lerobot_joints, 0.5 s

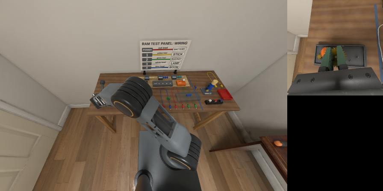R joints -61 41 97 -80 33 -65, 432 455 134, 71 17 -68, 22 -98 -1, 13. Torso joints 467. Base. Camera 11 167 724, 58 0 -82, 1 -100 0
{"j1.pos": -60.6, "j2.pos": 40.7, "j3.pos": 96.7, "j4.pos": -79.8, "j5.pos": 33.3, "j6.pos": -64.7, "grip.pos": 14, "t1.pos": 467.0, "forward.pos": 0.0, "left.pos": 0.0, "turn_left.pos": 0.0}

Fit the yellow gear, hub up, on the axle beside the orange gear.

{"j1.pos": -60.8, "j2.pos": 40.7, "j3.pos": 96.6, "j4.pos": -79.6, "j5.pos": 33.4, "j6.pos": -64.9, "grip.pos": 0, "t1.pos": 467.0, "forward.pos": -48.7, "left.pos": 1.3, "turn_left.pos": -3.0}
